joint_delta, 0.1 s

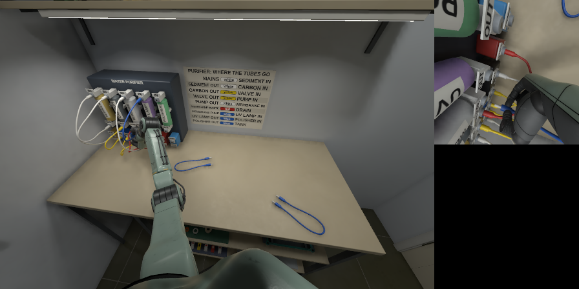R joints 31 49 67 28 -79 146, 854 -326 145, 98 13 -13, -13 0 -99, 0, tips 20 42 127, 25 67 130, 8 54 75, -14 52 68. Torso joints 504. Base. Head -54 43. Camera 78 -68 690, 43 -59 -68, -81 -59 0

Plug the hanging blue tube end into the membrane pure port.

R505499492518514503500t506526485i506474481m500500500r500500500 B500500500
